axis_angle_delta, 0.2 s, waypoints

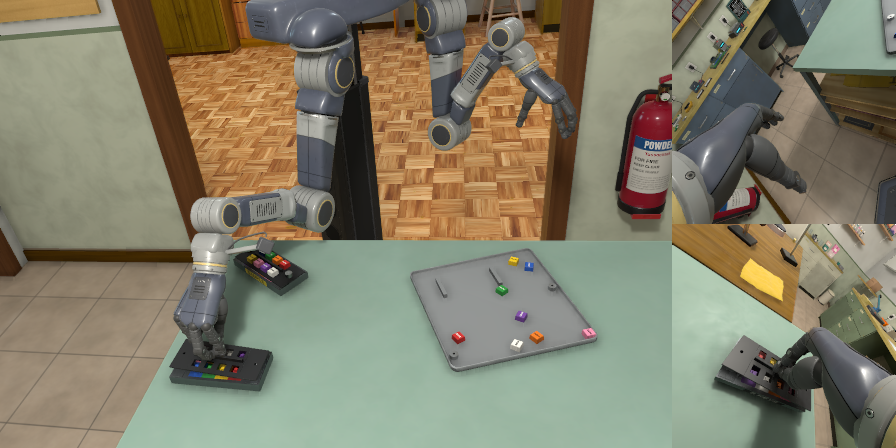R 230 -697 55, 6 -9 -99, 45 -89 11, 0, tips 13 47 122, 22 45 124, 6 54 125, -11 43 56, -22 41 51. L 371 201 138, 0 0 -100, -100 0 0, 96, tips 15 12 123, 21 -106 124, 4 -106 125, -13 -107 122, -28 -104 102. Base. Camera 940 -1014 775, -62 56 -55, 72 68 -12

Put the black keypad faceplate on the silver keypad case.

right position: -0.2 -0.2 -0.2; rotation: 0.73 0.60 -0.33 0.2; thumb: 0.5 1.7 -0.8; index: -0.2 -0.6 -0.4; middle: 0.0 -1.0 -0.5; ring: 0.0 0.0 0.0; little: 0.1 0.1 0.1
left position: 0.0 0.0 0.0
base: 0.0 0.0 0.0
